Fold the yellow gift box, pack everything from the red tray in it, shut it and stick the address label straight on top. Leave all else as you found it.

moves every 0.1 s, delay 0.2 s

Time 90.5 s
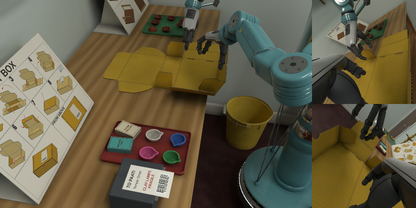C540 R534651533492600503467500406028t515516625i515574626m506544574e609601581 L553644487497600504550505413084t515503624i521405627m504403625e578597392

R475504527503497512500t500510500i500494500 L489510528495525498500t500501500i501496498m500499500
R486506515502498507500t501508498i502489498m500500499 L489511528497527499500i501498499m500499500
R494505505t500501500i500497500m500500501 L490515527499526500500i500498499
Rt500503499i500497499m500500501 L492521524501524500500
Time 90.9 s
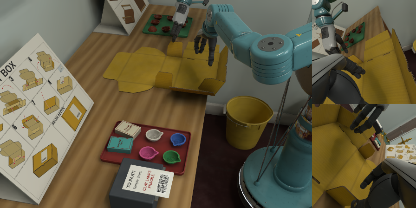C540 R524653544476597506472498404013t515526625i515565625m506544574e608601580 L549648498501600495518495402084t515503624i521404627m504403625e571595408

Rt501514497i501489497m500500498 L494531520502520500500i500496498
Rt500502500i500503500m500499500 L496539515503515501500t500497500i500493498m500501500
Ri499505501m500500501 L498543509503509501500t501491501i500497499m500503500
Rm500500501 L499540503502504501500t501484501i500502500m500505500
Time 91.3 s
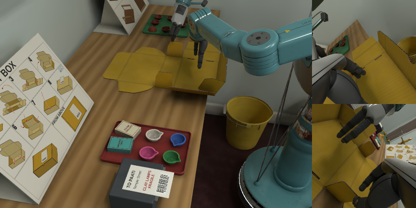C540 R523653545475597506472499404000t516535623i516556623m506544573e608601579 L546660507500600497489497401084t515503624i521404627m504403625e571601421

L499533500t501486501i500505501m500505500
L500523499t500508499i501497498m500498500
L500513500i501494497m500496500
Lt499515499i500491496m500494500
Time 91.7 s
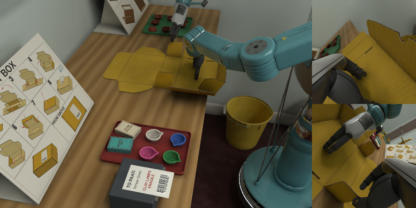C540 R523653544475597506472499404010t515529624i515564625m506544574e608601579 L546672508500600499485499401066t516490625i521410628m504408625e574608425

Li500490495
L501511499t500502500i500492496m500499500
L501510498i500497499
Li500502502m499497502
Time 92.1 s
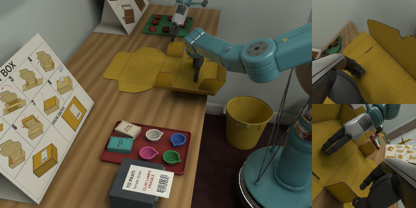C540 R523653544475597506472499404010t515529624i515564625m506544574e608601579 L546673508499600501485501401087t515505624i521401624m505405624e575609425

Li500503502
Lm499496502
R498501501 Lt499498500i500502500
hold
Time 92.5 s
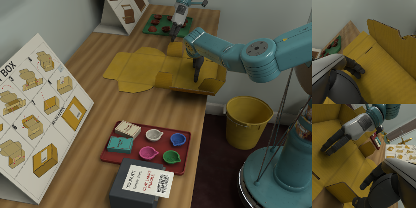C540 R523653544475597506472499404010t515529624i515564625m506544574e608601579 L546673508499600501485501401086t515504624i521402625m504405624e575609425

Lm499495502
Lt499498500
hold
Rt500503500i500498500 Lt499497500m499495502
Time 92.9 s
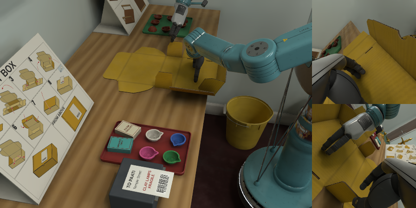C540 R523653544475597506472499404010t515529624i515564625m506544574e608601579 L546673508499600501485501401085t515504624i521404625m504404625e575609425

R498505500t500505500i501496500
R498510500 Lm499494502
R499513500t500504500i501496500
R499513500t500504500i500496500 Lm498494501
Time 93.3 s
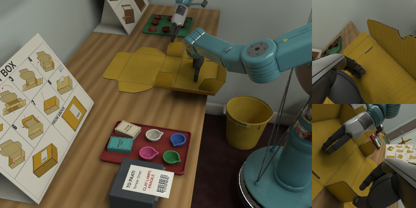C540 R523655544475597506472499404005t515533624i516561625m506544574e608602578 L546673508499600502485501401084t515503624i521404625m504404625e575609425

R499513501t500504500i500496500
R499512501t500504500i500496500 Lt500498501
R499508501t499504500i500495500 Lm498493501
Rt499504500
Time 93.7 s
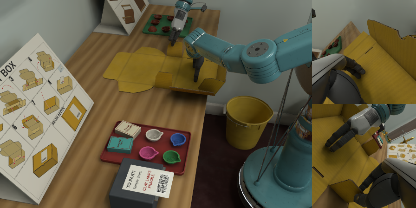C540 R523660544475597506472499404000t516537624i516557625m506544574e608604577 L546673508499600502485502401084t515503624i521404625m504404625e575609425

Rt500504500i501495500
Rt500502499i500497499
Rt501506497i501492497m500500498 Lt501499500
Rt501511495i502488494m500500497 Lm499492501
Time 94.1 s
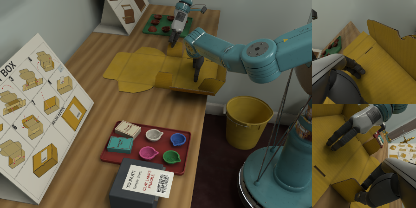C540 R523660544475597506472499404000t515539625i516554626m506544574e608604576 L546673508499600501485501401084t515503625i521404625m504404625e575609425

Rt502515495m500500497
R501500500t502517495i502489495m500500497
R507496498500500501500i502487495m500500497e508499514
R513493496500500503500t501513496m500500497 Le499498505
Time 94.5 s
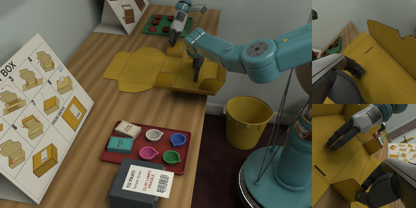C540 R523660544475597506472499404000t515541624i516553625m506544571e608604577 L546673508499600501485501401084t515503624i521404625m504404625e575609425

R518492496500500503500t502512496i503484494m500500497 Lt501500500m498491500
R520494495500500503500
R521496495501500502500m500500497
R521499495500500502500
